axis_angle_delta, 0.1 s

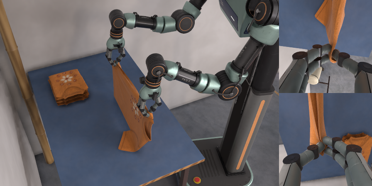R 611 -111 264, 11 4 -99, 95 29 12, 0, tips 0 -10 144, 12 2 146, -12 3 146. L 507 257 273, 15 5 -99, -94 -30 -16, 0, tips 0 20 143, 12 4 144, -12 3 144. Base. Camera 647 1122 1201, -9 -72 -68, -99 13 0

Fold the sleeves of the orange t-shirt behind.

right position: 0.2 -0.2 0.0; rotation: -0.22 -0.61 -0.76 0.3; thumb: 0.0 2.7 -1.7; index: 0.0 -2.2 -1.3; middle: 0.0 -2.3 -1.3
left position: 0.5 -0.1 0.0; rotation: -0.09 0.13 -0.99 0.5; thumb: 0.0 -2.4 -1.1; index: 0.0 1.8 -1.1; middle: 0.0 1.8 -1.1
base: -0.2 -0.2 0.3
